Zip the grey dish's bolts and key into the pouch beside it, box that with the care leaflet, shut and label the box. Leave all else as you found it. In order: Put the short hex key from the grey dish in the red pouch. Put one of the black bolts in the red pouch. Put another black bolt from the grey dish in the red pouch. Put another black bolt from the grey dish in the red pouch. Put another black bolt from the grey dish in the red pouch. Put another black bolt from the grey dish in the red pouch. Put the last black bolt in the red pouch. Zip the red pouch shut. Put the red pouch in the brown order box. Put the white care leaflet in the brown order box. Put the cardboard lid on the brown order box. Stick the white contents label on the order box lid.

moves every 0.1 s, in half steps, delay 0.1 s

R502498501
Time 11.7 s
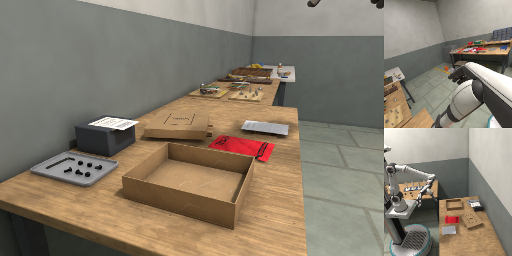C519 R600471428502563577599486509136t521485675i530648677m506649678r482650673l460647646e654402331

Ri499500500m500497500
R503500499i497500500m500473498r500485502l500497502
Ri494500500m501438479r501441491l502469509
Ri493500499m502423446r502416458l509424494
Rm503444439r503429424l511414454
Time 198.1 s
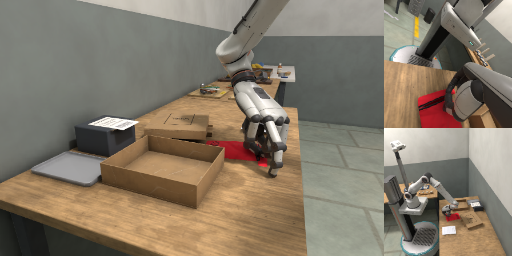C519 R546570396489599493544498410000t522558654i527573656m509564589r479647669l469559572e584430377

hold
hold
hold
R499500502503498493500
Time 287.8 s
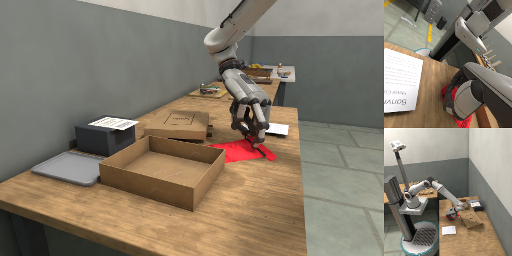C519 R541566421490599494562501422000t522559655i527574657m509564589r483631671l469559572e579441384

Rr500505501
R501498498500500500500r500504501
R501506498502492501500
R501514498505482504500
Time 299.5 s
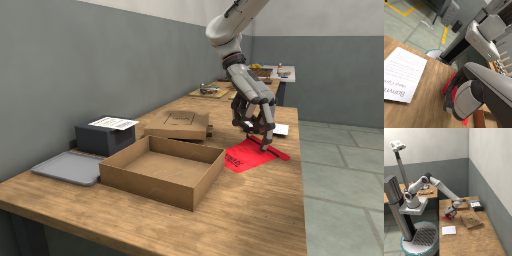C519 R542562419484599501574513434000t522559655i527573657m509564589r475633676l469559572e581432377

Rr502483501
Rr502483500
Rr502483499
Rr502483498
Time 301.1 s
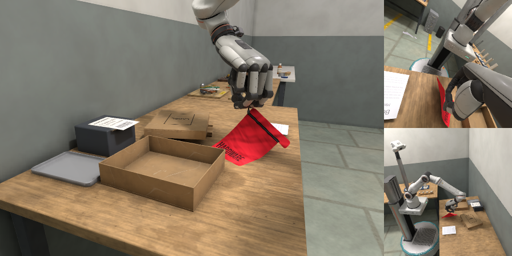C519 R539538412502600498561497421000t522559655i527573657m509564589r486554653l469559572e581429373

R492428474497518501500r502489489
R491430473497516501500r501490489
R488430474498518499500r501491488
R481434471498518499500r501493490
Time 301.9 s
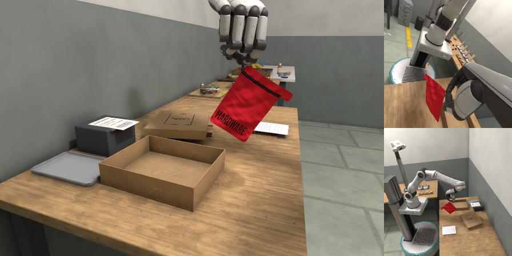C519 R528510400501600498537497407000t522559655i527573657m509564589r488536628l469559572e586421365

R429464464497520501500r500500495
R424472464500520500500r500500495
R422476463499520502500r500500495
R422480463499522502500r500501495
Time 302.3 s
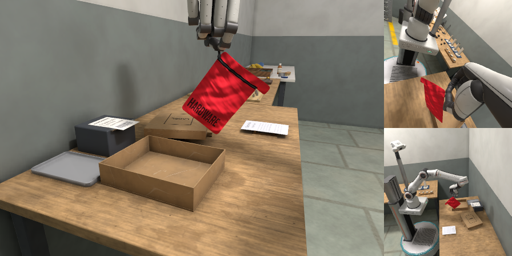C519 R511504392501600497522497403000t522559655i527573657m509564589r488536621l469559572e580425364

R422482465499522502500r500501495
R421488462499522502500r500501495
R421494462498522504500r500501495
R421498462500522504500r500501495
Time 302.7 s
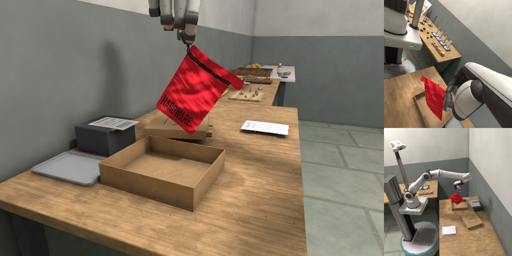C519 R494501385501600496506496400000t522559655i527574657m509564589r488537615l469559572e573431364

R420500464501522503500r500501495
R420500464501522503500r500502496
R420500464498522504500r500502496
R433498468500520504500r500502496
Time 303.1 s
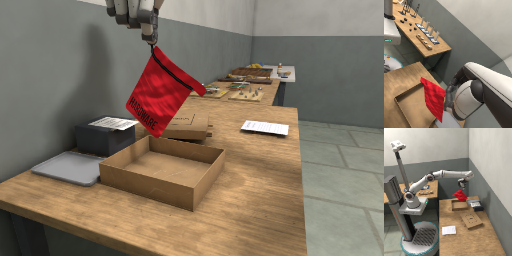C519 R476502377501600496490496401000t522559655i527574657m509564589r488540609l469559572e564439363

R450500476500516504500r499502495
R471498486r499502495
Rr500502496
Rr500502496
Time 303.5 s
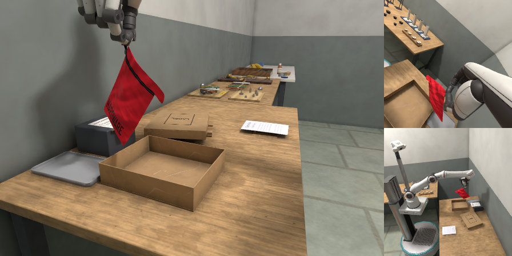C519 R468502374500600496483496402000t522559655i527574657m509564589r487542602l469559572e561443362

Rr500502496
Rr499502496
R503498499500502500500r500503496
Rr500502497
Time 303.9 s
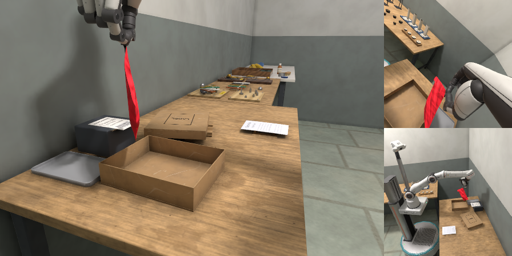C519 R468502374499600496482496402000t522559655i527574657m509564589r487545597l469559572e562442362

hold
hold
hold
hold
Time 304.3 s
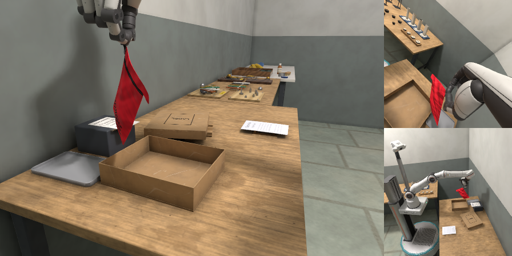C519 R468502374499600496482496402000t522559655i527574657m509564589r487546596l469559572e562442362

hold
hold
hold
hold
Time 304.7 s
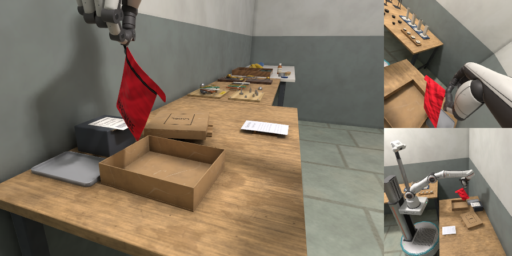C519 R468502374499600496482496402000t522559655i527574657m509564589r487546596l469559572e562442362

hold
hold
hold
hold
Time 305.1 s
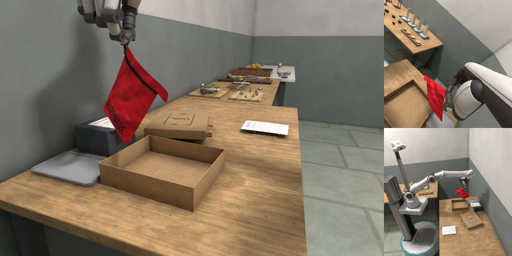C519 R468502374499600496482496402000t522559655i527574657m509564589r487546596l469559572e562442362

hold
hold
hold
hold
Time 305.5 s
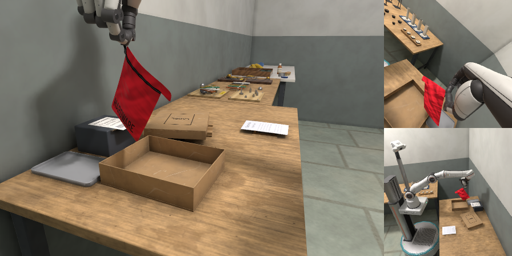C519 R468502374499600496482496402000t522559655i527574657m509564589r487546596l469559572e562442362

hold
hold
hold
hold
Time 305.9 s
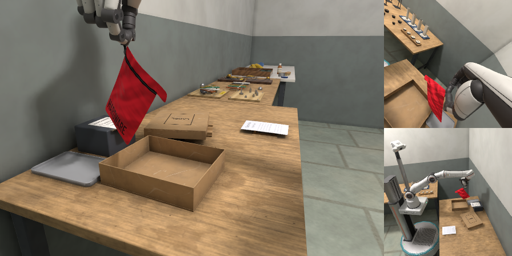C519 R468502374499600496482496402000t522559655i527573657m509564589r487546596l469559572e562442362

hold
hold
hold
hold
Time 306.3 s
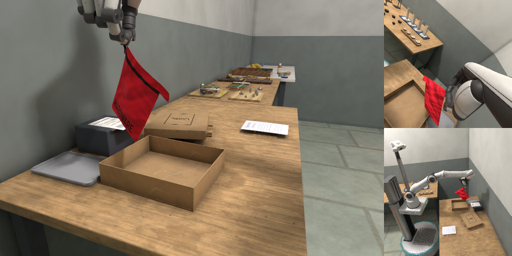C519 R468502374499600496482496402000t522559655i527573657m509564589r487546596l469559572e562442362

hold
hold
hold
hold
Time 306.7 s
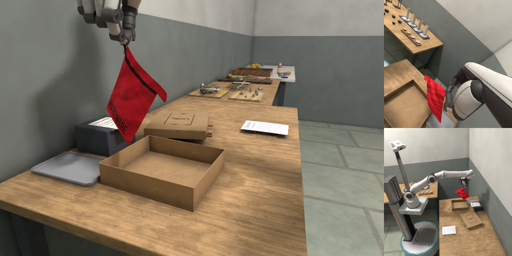C519 R468502374499600496482496402000t522559655i527573657m509564589r487546596l469559572e562442362

hold
hold
hold
hold
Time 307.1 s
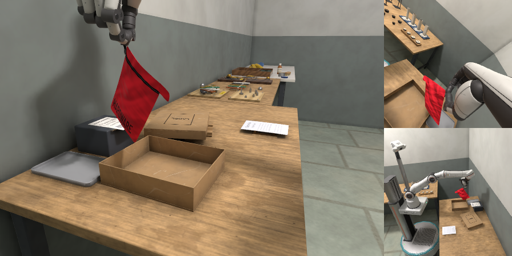C519 R468502374499600496482496402000t522559655i527573657m509564589r487546596l469559572e562442362

hold
hold
hold
hold
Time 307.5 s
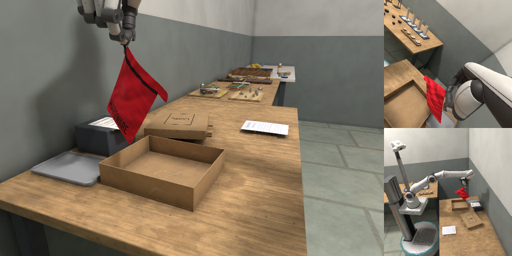C519 R468502374499600496482496402000t522559655i527573657m509564589r487546596l469559572e562442362

hold
hold
hold
hold
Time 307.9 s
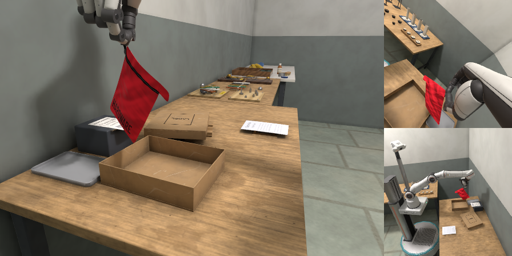C519 R468502374499600496482496402000t522559655i527573657m509564589r487546596l469559572e562442362

hold
hold
hold
hold
